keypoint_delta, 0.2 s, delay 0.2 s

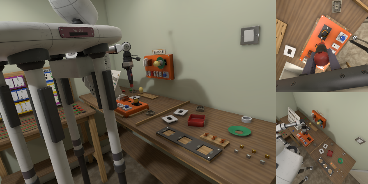R -85 219 1225, 0 100 0, -20 0 -98, 31. Base. Camera 465, -3 26 96, 99 13 0

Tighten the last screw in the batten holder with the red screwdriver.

R500509500495499491505499509 B500500500
